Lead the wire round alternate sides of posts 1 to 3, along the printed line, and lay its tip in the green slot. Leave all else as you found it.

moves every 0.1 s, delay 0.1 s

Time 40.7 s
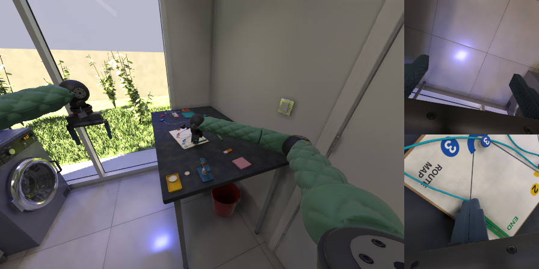C528 R486624449489590542503458591000e608585377 L377581382500600500411500455110e327543267

hold
R499499499494499501500
R499499499488498502500
R499499499484497502500e487499506
R500498499483496502500
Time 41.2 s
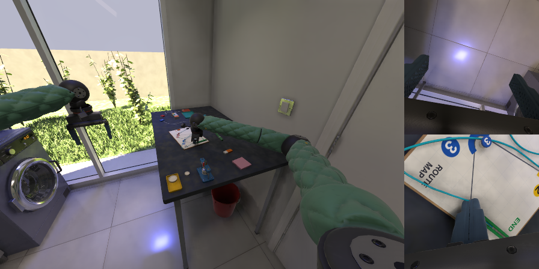C528 R486625449487594532502468595000e607584378 L377581382500600500411500455110e327543267

R500497499484494502500
R500497498485492502500
R500498497487489501500
R501498497491487499500
R501498497495485499500
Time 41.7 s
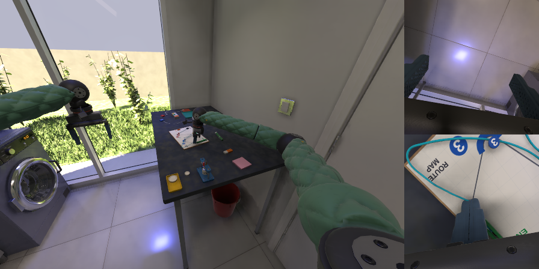C528 R486624449483598504488494599000e602584379 L377581382500600500411500455110e327543267

R500498497498484499500
R500498496499483499500
R501498496500483498500
R501498497500482499500
R501498497500483499500
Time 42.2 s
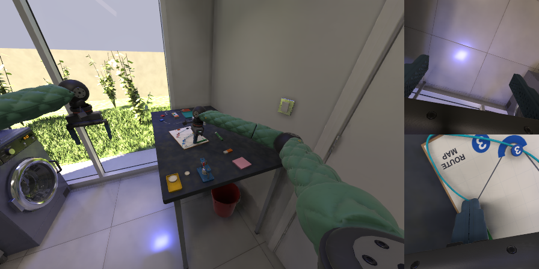C528 R487624448485599496463498593000e600583380 L377581382500600500411500455110e327543267

R501498497501485499500
R501498498501488499500
R501498498
R500498498500498500500
hold
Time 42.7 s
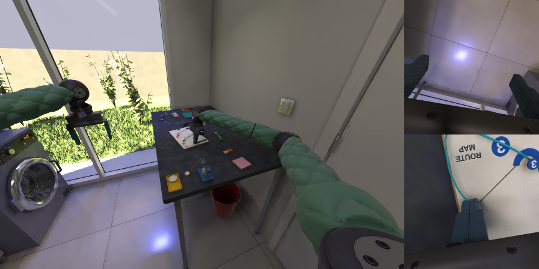C528 R487624447487599493442498581000e599583381 L377581382500600500411500455110e327543267

R500498499
R500498499500500500528
hold
hold
hold
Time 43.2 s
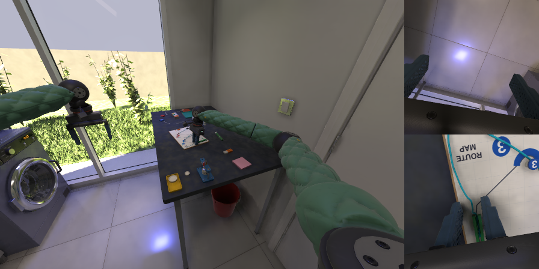C528 R487624447487599493442498581028e600583381 L377581382500600500411500455110e327543267

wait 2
R500489499
R500479499
R499472498501500499500
R499472498501500499509
R498469498501500498500
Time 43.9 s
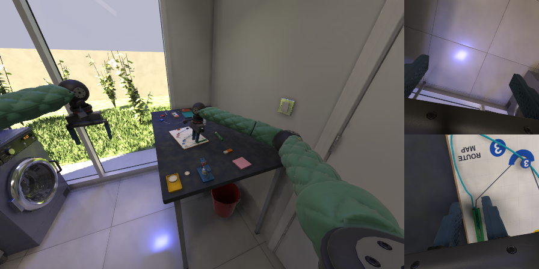C528 R487617447488599494441498581028e599579381 L377581382500600500411500455110e327543267

R499467498502500496524
R498465497503500494500
R497465498504500493508
R497471498503500493500
R498480497502500495500
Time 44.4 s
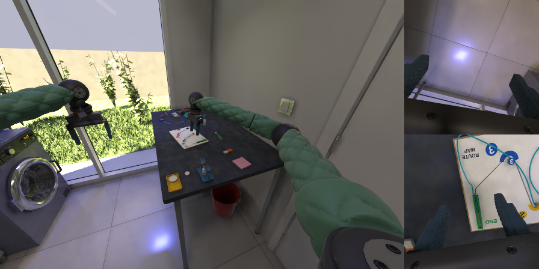C528 R487602447495600498441499581060e596572383 L377581382500600500411500455110e327543267

R500489498
R500495499501500499500
R500498499
hold
hold
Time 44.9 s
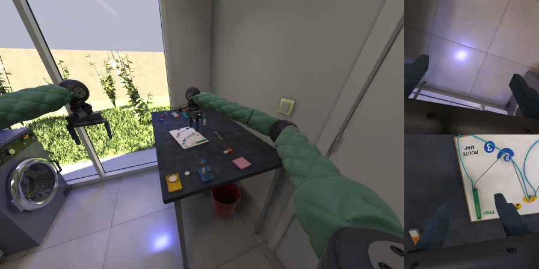C528 R486597447500600500441500581060e593570384 L377581382500600500411500455110e327543267

hold
hold
hold
hold
hold
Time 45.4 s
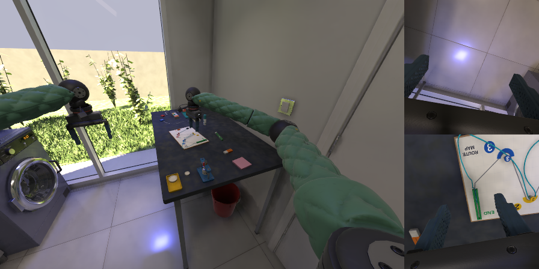C528 R486597447500600500441500581060e594570384 L377581382500600500411500455110e328543267

hold
hold
hold
hold
hold
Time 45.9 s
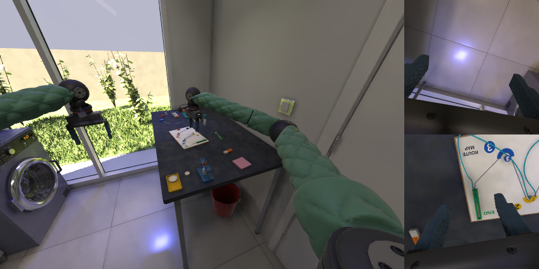C528 R486597447500600500441500581060e594570384 L377581382500600500411500455110e327543267

done
